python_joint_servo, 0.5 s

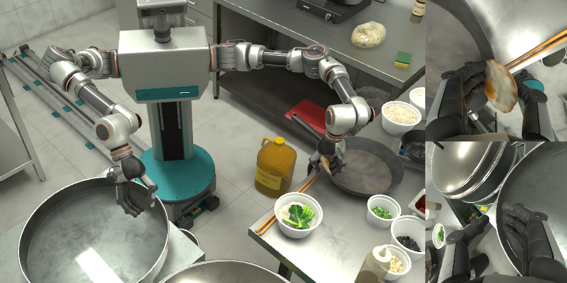R joints 127 15 -127 77 108 -38 163, 810 -83 186, 62 29 -73, -9 -90 -43, 24, tips 0 -22 145, 23 20 147, 0 20 147, -23 20 147. L joints 118 57 -122 60 -72 91 -89, 604 528 49, 0 -2 -100, 4 -100 2, 33, tips 0 24 145, 23 -26 147, 0 -27 147, -23 -27 147. Torso joints 460. Base. Camera 1551 25 1139, -71 8 -69, 11 99 0
right.servo_j([2.215, 0.259, -2.211, 1.351, 1.885, -0.668, 2.851])
right.gripper.move(0.024)
right.move_thumb(0.000, -0.022, 0.145)
right.move_index(0.023, 0.020, 0.147)
right.move_middle(0.000, 0.020, 0.147)
right.move_ring(-0.023, 0.020, 0.147)
left.servo_j([2.064, 1.003, -2.133, 1.055, -1.260, 1.586, -1.550])
left.gripper.move(0.033)
left.move_thumb(0.000, 0.024, 0.145)
left.move_index(0.023, -0.026, 0.147)
left.move_middle(0.000, -0.027, 0.147)
left.move_ring(-0.023, -0.027, 0.147)
torso.move(0.460)
base.move(0.000, 0.000, 0.000)

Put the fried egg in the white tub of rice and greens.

left.servo_j([2.074, 0.996, -2.136, 1.064, -1.276, 1.589, -1.536])
left.gripper.move(0.024)
left.move_thumb(0.000, 0.020, 0.145)
left.move_index(0.023, -0.019, 0.146)
left.move_middle(0.000, -0.020, 0.147)
left.move_ring(-0.023, -0.020, 0.146)
